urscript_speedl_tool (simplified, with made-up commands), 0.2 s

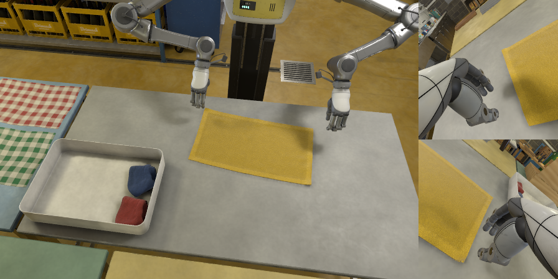R -22 975 982, 0 100 1, -23 1 -97, 36, tips 14 25 134, 25 77 135, 6 77 135, -12 77 131. L 496 959 847, 0 100 0, 1 0 100, 36, tips 14 -25 134, 25 -77 135, 6 -77 135, -11 -77 132. Base. Camera 1065, 1 79 62, 100 -1 0

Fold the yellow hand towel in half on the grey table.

right: speedl(in_tool([0.015, -0.008, 0.022, -0.04, 0.01, 0.00]), a=5)
right: rq_move(166)
right: set_thumb([0.000, 0.000, 0.000])
right: set_index([0.000, 0.000, 0.000])
right: set_middle([0.000, 0.000, 0.000])
right: set_ring([0.000, 0.000, 0.000])
left: speedl(in_tool([0.030, 0.019, 0.029, 0.00, 0.00, 0.09]), a=5)
left: rq_move(166)
left: set_thumb([0.000, 0.000, 0.000])
left: set_index([0.000, 0.000, 0.000])
left: set_middle([0.000, 0.000, 0.000])
left: set_ring([0.000, 0.000, 0.000])
set_base([0.000, 0.000, 0.00])
